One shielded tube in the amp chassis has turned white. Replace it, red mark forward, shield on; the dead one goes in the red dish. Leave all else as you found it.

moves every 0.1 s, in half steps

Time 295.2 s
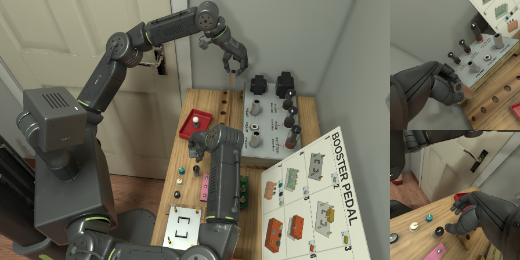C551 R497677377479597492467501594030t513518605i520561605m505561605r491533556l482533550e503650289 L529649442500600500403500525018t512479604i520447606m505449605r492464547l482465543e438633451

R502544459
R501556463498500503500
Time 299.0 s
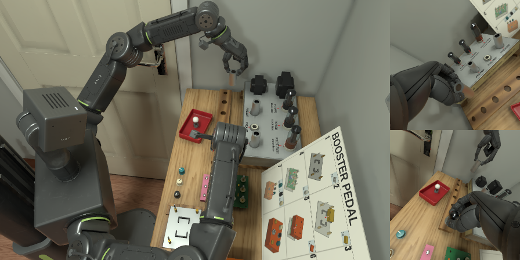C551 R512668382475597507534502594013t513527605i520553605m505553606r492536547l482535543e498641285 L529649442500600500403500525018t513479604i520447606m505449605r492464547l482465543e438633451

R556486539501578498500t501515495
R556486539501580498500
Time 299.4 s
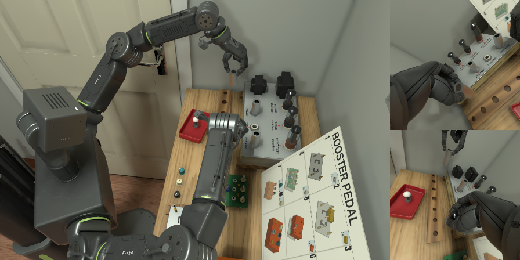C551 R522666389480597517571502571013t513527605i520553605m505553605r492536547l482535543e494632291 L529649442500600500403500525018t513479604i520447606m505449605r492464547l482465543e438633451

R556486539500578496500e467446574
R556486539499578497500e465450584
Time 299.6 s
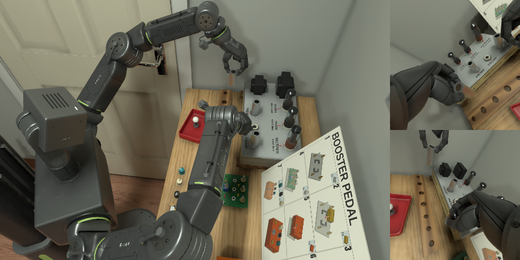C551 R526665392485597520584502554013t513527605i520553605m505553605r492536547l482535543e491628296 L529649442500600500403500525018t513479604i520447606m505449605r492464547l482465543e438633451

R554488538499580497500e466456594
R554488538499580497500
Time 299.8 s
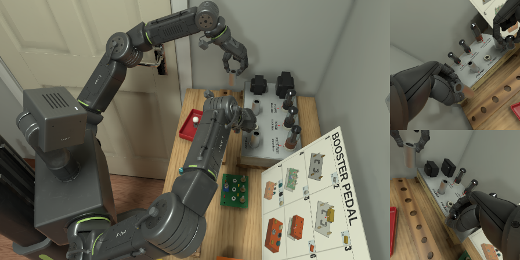C551 R531664395489597523594502535013t513527605i520553605m505553605r492536547l482535543e489624303 L529649442500600500403500525018t513479604i520447606m505449605r492464547l482465543e438633451

R554488538499580497500e482492606
R555492540499578497500
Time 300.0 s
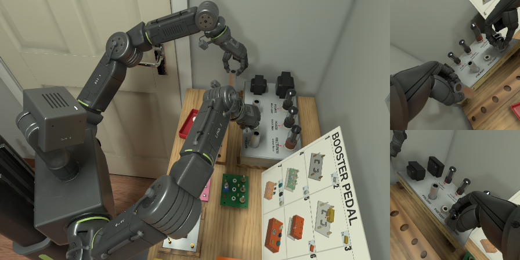C551 R536663398495597524599502514013t513527605i520553605m505553605r492536547l482535543e487622311 L529649442500600500403500525018t513479604i520447606m505449605r492464547l482465543e438633451

R555496540499578497500
R552500538499576497500
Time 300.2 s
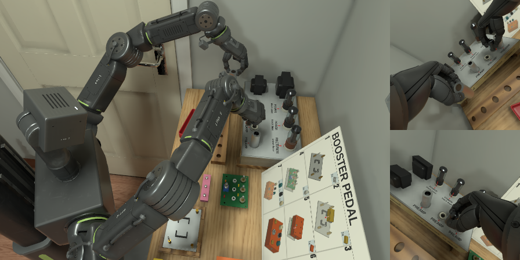C551 R540662402500597525600502492013t513527605i520553605m504553605r492536547l482535543e486623320 L529649442500600500403500525018t513479604i520447606m505449605r492464547l482465543e438633451

R540510531499562497500
R529520522501546498500e504542575
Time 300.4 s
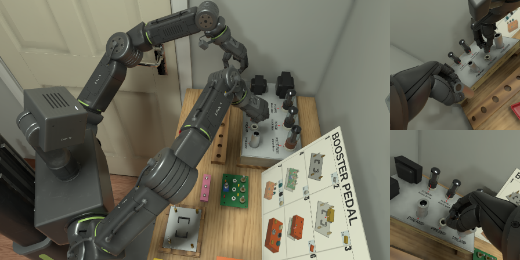C551 R544663405504597524597502475013t513527605i520553605m504553605r492536547l482535543e485626330 L529649442500600500403500525018t513479604i520447606m505449605r492464547l482465543e438633451

R516520512e509532543
R508512502501514498500e508522521
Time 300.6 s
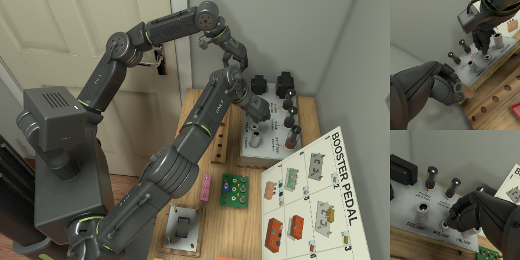C551 R545665406506597524595502468013t513527605i520553605m504553605r492536547l482535543e485629334 L529649442500600500403500525018t513479604i520447606m505449605r492464547l482465543e438633451

Rt500510497i499494498m500494498
hold
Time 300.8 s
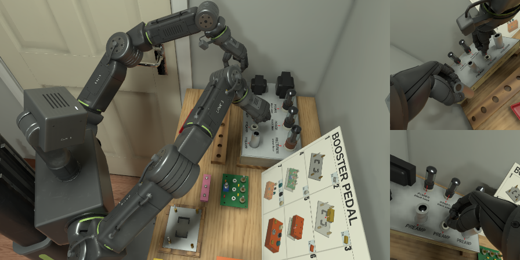C551 R546665406507597524594502467013t513527605i520553605m504553606r492536547l482535543e485630335 L529649442500600500403500525018t513479604i520447606m505449605r492464547l482465543e438633451

Rt499510497
hold
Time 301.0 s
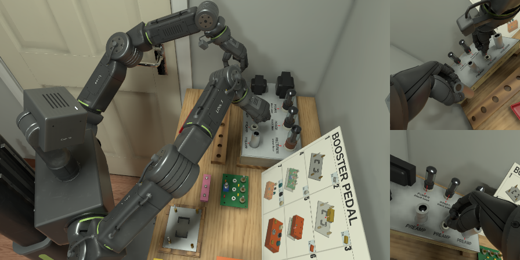C551 R546665406507597524594501467014t513527605i520553605m504553606r492536547l482535543e485630335 L529649442500600500403500525018t513479604i520447606m505449605r492464547l482465543e438633451

hold
hold
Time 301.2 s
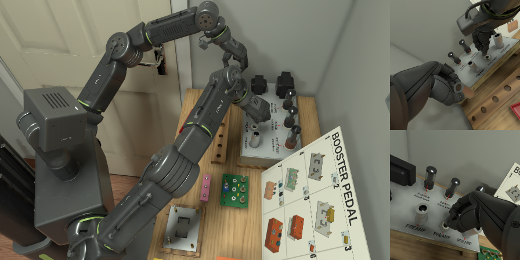C551 R546665406507597524594501467014t512527605i520552605m504553606r492536547l482535543e485630335 L529649442500600500403500525018t513479604i520447606m505449605r492464547l482465543e438633451

hold
R499500495
hold
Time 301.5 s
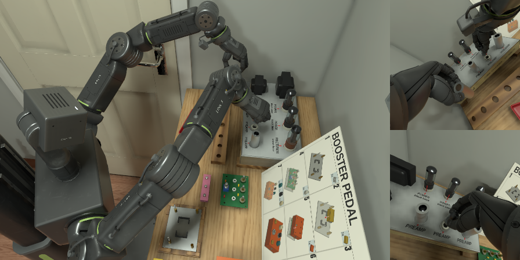C551 R546665406507597524594501467014t512527605i520552605m504553606r492536547l482535543e485630335 L529649442500600500403500525018t513479604i520447606m505449605r492464547l482465543e438633451

hold
R499498497
hold
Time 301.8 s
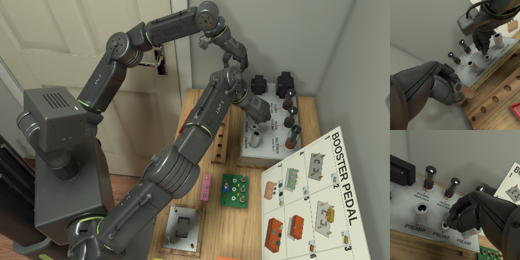C551 R546665406507597524594501467014t512527605i520552605m504553606r492536547l482535543e485630334 L529649442500600500403500525018t513479604i520447606m505449605r492464547l482465543e438633451

hold
R497500498498500499500
R497504498497500498500t501511497
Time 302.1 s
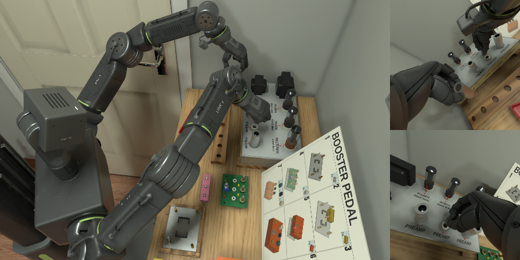C551 R546665406507597524594501467014t512527605i520552605m504553606r492536547l482535543e485630335 L529649442500600500403500525018t513479604i520447606m505449605r492464547l482465543e438633451

R497508498492500498500e506514509
R498510499489500498500e509520512 Lt501489498
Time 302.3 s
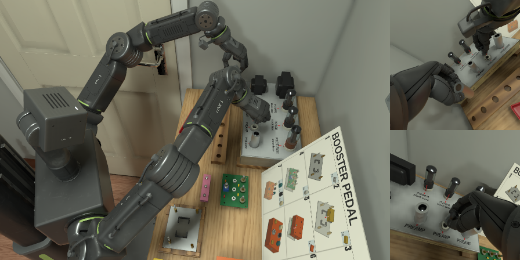C551 R546666406508597522594500467014t512527605i520552605m504553606r492536547l482535543e485630335 L529649442500600500403500525018t513479604i520447606m505449605r492464547l482465543e438633451

R497512501489500498500
R497512501489500498500
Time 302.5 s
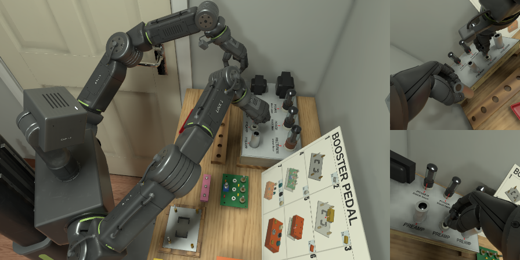C551 R546667406508598519594499467014t512526605i520552605m504553606r492536547l482535543e486632336 L529649442500600500403500525018t512479604i520448605m505449605r492464547l482465543e438633451

R496512500
R497512498
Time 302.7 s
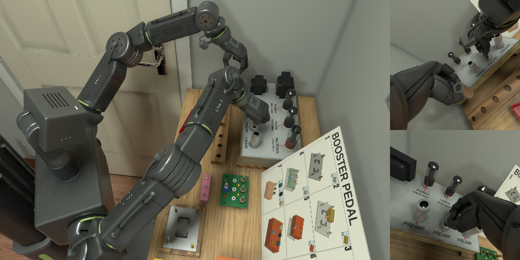C551 R545668406509598516594497467014t512526605i520552605m504553606r492536547l482535543e486632337 L529649442500600500403500525018t512479604i520448605m505449605r492464547l482465543e438633451

R498512496498500499500
R500512496
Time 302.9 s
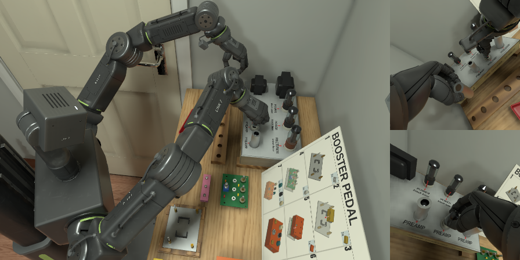C551 R545669406509598516594497467014t512526605i520552605m504553606r492536547l482535543e486632337 L529649442500600500403500525018t512479604i520448605m505449605r492464547l482465543e438633451

R499512497
R499512497
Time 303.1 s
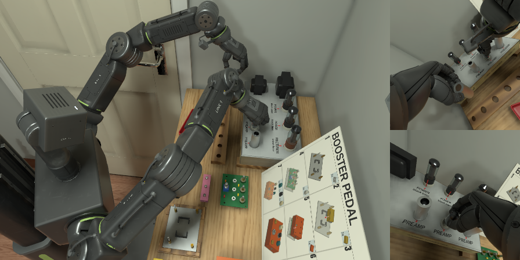C551 R545670406509598516594497467013t512526605i520552605m504553606r492536547l482535543e487633337 L529649442500600500403500525018t512479604i520448605m505449605r492464547l482465543e438633451

R499514497
R499516497t502513496i499494498m500493497e511514497
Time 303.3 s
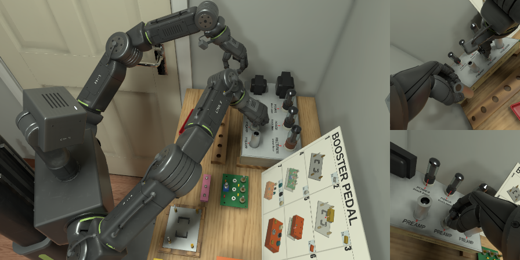C551 R545670406509598516594496467013t513526605i520552605m504553605r492536547l482535543e487633337 L529649442500600500403500525018t512479604i520448605m505449605r492464547l482465543e438633451

R499520497t502514496i499493498e514516497 Lt503489498
R499522497t502515495m500493497
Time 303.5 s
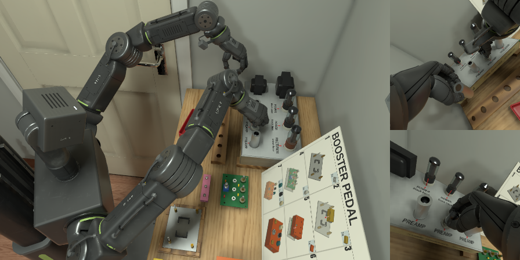C551 R545671406509598516594496467013t513527605i520552605m504552605r492536547l482535543e488633337 L529649442500600500403500525018t512479604i520448605m505449605r492464547l482465543e438633451

R499520497t501515495i498493498
hold
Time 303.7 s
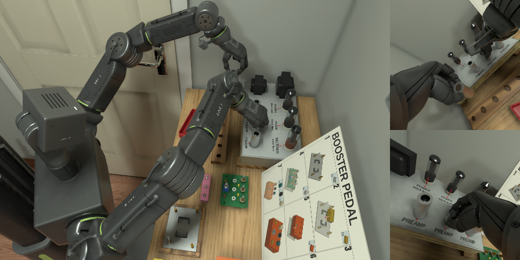C551 R545672406509598516594496467013t514527605i521552605m504552605r492536547l482535543e488634336 L529649442500600500403500525018t512479604i520448605m505449605r492464547l482465543e438633451

R498510499t500515495
hold
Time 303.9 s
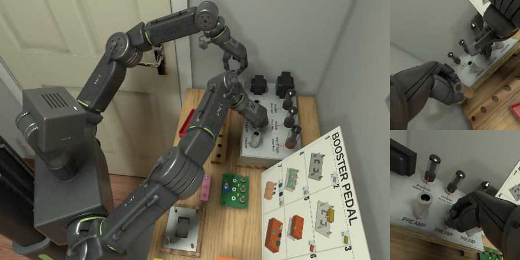C551 R545673406510598516594496467013t514527604i520552605m504552605r492536547l482535543e488634336 L529649442500600500403500525018t512479604i520448605m505449605r492464547l482465543e438633451

hold
R501508498499498502500t500507498i499496499m500496499
R501508498499496502500t501500500i500499500m500499500
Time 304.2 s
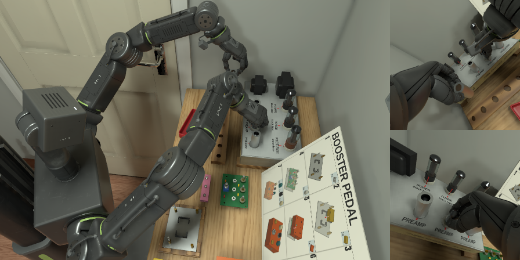C551 R545673406509598516594496467014t514526605i520553605m504552605r492536547l482535543e488634336 L529649442500600500403500525018t512479604i520448605m505449605r492464547l482465543e438633451

R501506498500494500500t500499500i500501500m500501500
R498500499t500499500i500502500m500502500
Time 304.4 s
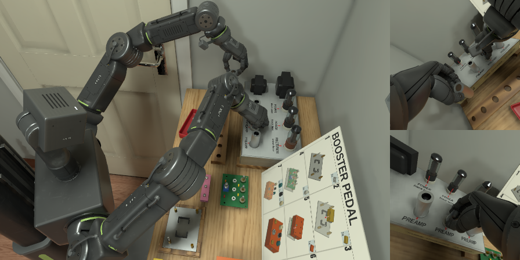C551 R546674406509598516595497469016t514524605i520553605m504553605r492536547l482535543e489634336 L529649442500600500403500525018t512479604i520448605m505449605r492464547l482465543e438633451

R497480498t500499500i500503500m500503500
R497460498t500498500i500503500m500503500
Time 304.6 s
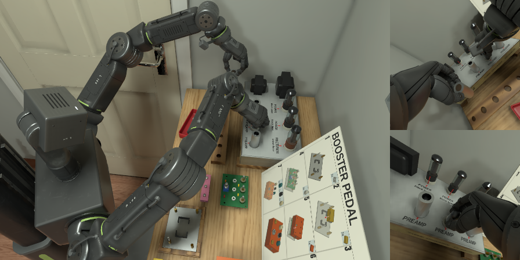C551 R545672406509598516595496469019t514524605i520555605m504555605r492536547l482535543e489634335 L529649442500600500403500525018t512479604i520448605m505449605r492464547l482465543e438633451

R498436496t499494500i500506500m500507500r500500502l500500502e474480519
R497418493500498500500m501505500r500499503l500499503e462472524
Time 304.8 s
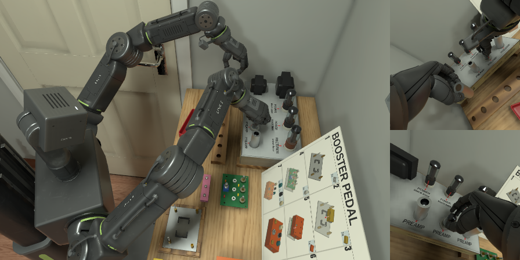C551 R546667406509598516595496469025t514520605i520558605m504559605r492536548l481535544e487633336 L529649442500600500403500525018t512479604i520448605m505449605r492464547l482465543e438633451

R490408478497490501500r500497504l501498505e463458499
R480410455495478501500r500499505e477452460
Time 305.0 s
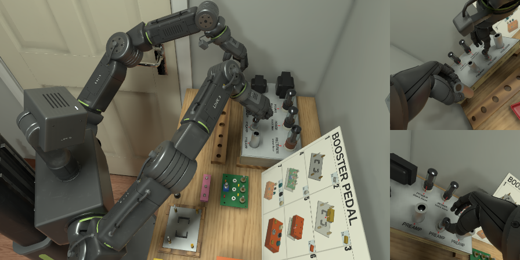C551 R545660405508598515596496472029t513518605i520560605m505560605r492534551l482533547e484630337 L529649442500600499403500525018t512479604i520448605m505449605r492464547l482465543e438633451

R468430425491466504500l500500502e492444409
R458454400487454506500r500501503l500500501e500446369 L500498493t504489497
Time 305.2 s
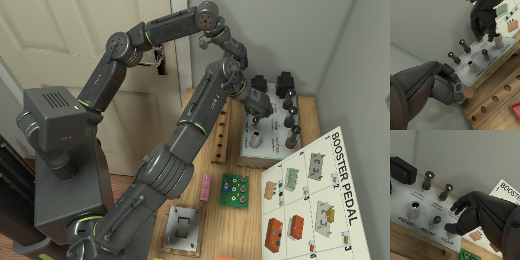C551 R542654399506599513598496481030t513518605i520560605m505560605r492534553l482533548e483625331 L529649442500600499403500525018t512479604i520448605m505449605r492464547l482465543e438633451

R450470386485448505500r500500502l500500501e498452349 L505500480
R446476381485444505500e484456350 L514500462
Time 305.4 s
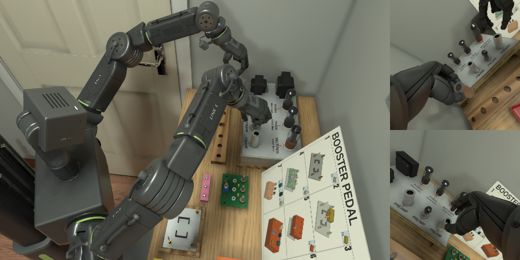C551 R539652390503599510600497496030t513518605i520560605m505560605r492534555l482533549e483620319 L530649441500600499403500525018t514479604i520447606m505449605r492464547l482465543e438633450

R444480380484444504500l500500501e473464355 L526502434501498498500
R446482385484446504500l500500501e473480367 L537504408501496498500
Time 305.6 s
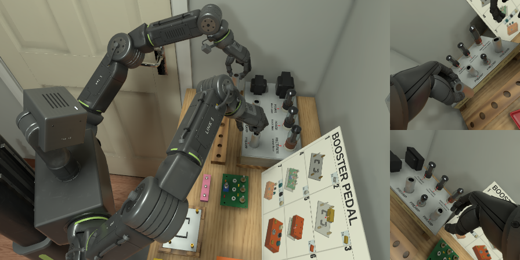C551 R534650380502600506599498512030t513518605i520560605m505560605r492534555l482533549e481617307 L532649436500600500403500524018t514479604i520447606m505449605r492464547l482465543e440632448

R456486403486454503500e482496391 L546506390
R467490426489466503500 L551508381500496500500
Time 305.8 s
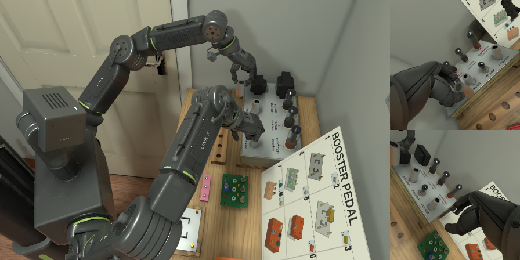C551 R531649372501600502597499524030t513518605i520560605m505560605r492534555l482533550e479616297 L536650427500600500403500523018t514479604i520447606m505449605r492464547l482465543e443631444

R480494455495478501500 L552510380500496500500t501489498e554496418
L549510385e552500414
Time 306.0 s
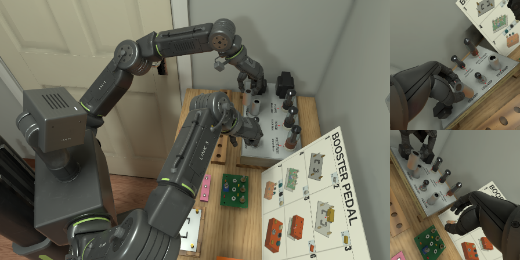C551 R530649368500600501595499530030t513518605i520560605m505560605r492534555l482533550e478616292 L540651418499600500402499522018t514479604i520447606m505449605r492464547l482465543e448631438

R492498493497496501500 L540508403499496497500t501488497i498511496
L528506426t502486496m500501500
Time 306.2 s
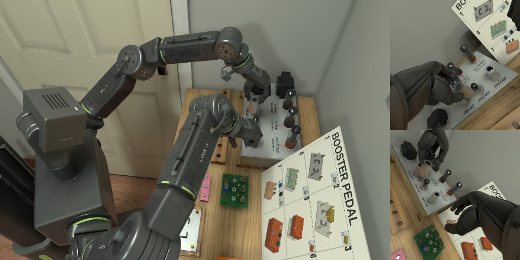C551 R529649368500600500595500531030t513518605i520560605m505560605r492534555l482533550e478616291 L544651410500600500402500521018t513479604i520447605m505449605r492464547l482465543e451631431

R497498501 L515502455t502488497i498511497
L506500478t502490497i498510497m500500501
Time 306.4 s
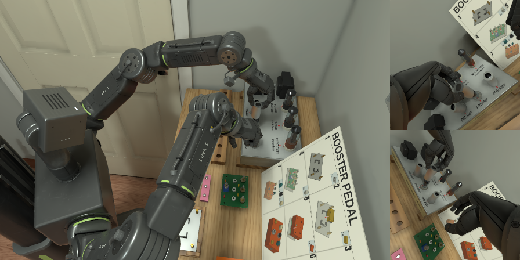C551 R529649368500600500595500531030t513518605i520560605m505560605r492534555l482533550e478616291 L545652406500600500402500520018t513479604i520447606m505449605r492464547l482465543e453631428

Lt502490498
Lm500501500
